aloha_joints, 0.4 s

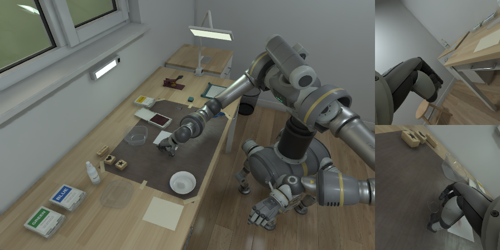R joints 84 11 -47 71 3 -103 86, 794 -131 6, 1 -1 -100, 57 -82 1, 24, tips 14 14 90, 13 65 92, 5 36 63, -8 34 56, -18 33 50. L joints 68 88 -62 130 -7 -52 97, 643 366 96, 51 11 -85, -84 -14 -53, 0, tips 18 -37 67, 15 -40 104, 5 -36 62, -8 -33 56, -19 -32 50. Torso joints 122. Camera 987 614 874, -29 -69 -66, -92 39 0
[1.194, 1.527, -1.087, 2.262, -0.122, -0.912, 1.690, 0.00, 0.018, -0.037, 0.067, 0.015, -0.040, 0.104, 0.005, -0.036, 0.062, -0.008, -0.033, 0.056, -0.019, -0.032, 0.050, 1.465, 0.189, -0.826, 1.242, 0.056, -1.796, 1.508, 0.30, 0.014, 0.014, 0.090, 0.013, 0.065, 0.092, 0.005, 0.036, 0.063, -0.008, 0.034, 0.056, -0.018, 0.033, 0.050, 0.122]

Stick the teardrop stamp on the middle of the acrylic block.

[1.194, 1.527, -1.087, 2.262, -0.122, -0.912, 1.690, 0.00, 0.017, -0.038, 0.067, 0.014, -0.040, 0.105, 0.005, -0.036, 0.062, -0.008, -0.033, 0.056, -0.019, -0.032, 0.050, 1.457, 0.183, -0.828, 1.222, 0.049, -1.773, 1.514, 0.31, 0.014, 0.013, 0.091, 0.013, 0.065, 0.092, 0.005, 0.036, 0.063, -0.008, 0.034, 0.056, -0.017, 0.033, 0.050, 0.122]
